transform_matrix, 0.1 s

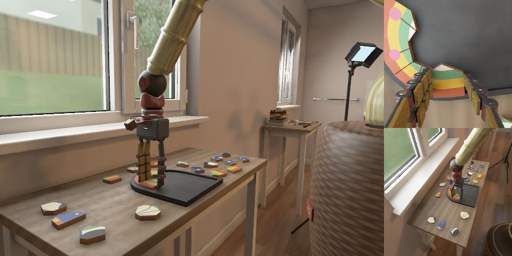R 624 -101 41, 0 0 -100, -94 33 0, 53. Camera 296 576 289, 29 -95 -13, -96 -30 2
matrix: -0.328 -0.945 -0.001 0.624 -0.945 0.328 0.000 -0.101 0.001 0.001 -1.000 0.041; gripper: 0.053

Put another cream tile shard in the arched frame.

matrix: -0.327 -0.945 0.000 0.624 -0.945 0.327 0.000 -0.101 0.000 0.000 -1.000 0.041; gripper: 0.068
